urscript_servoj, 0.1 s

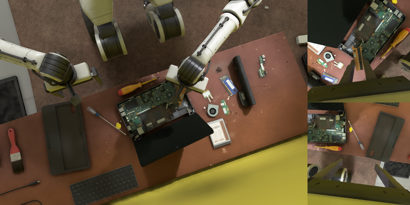R joints 27 55 -38 125 61 -103 51, 348 -270 559, 0 0 -100, 0 -100 0, 128. L joints 46 17 -62 87 47 -97 17, 449 73 480, 0 1 -100, -64 -77 0, 32. Torso joints 97. Camera 610 -95 1523, -14 5 -99, 32 95 0
servoj([0.4657, 0.9578, -0.6572, 2.1842, 1.0640, -1.7949, 0.8901]) # right
rq_move(0) # right
servoj([0.8000, 0.2946, -1.0897, 1.5144, 0.8212, -1.6916, 0.2930]) # left
rq_move(192) # left
set_torso([0.097])

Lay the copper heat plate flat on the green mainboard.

servoj([0.8222, 0.2728, -1.1194, 1.4919, 0.8407, -1.6737, 0.1657]) # left
rq_move(200) # left
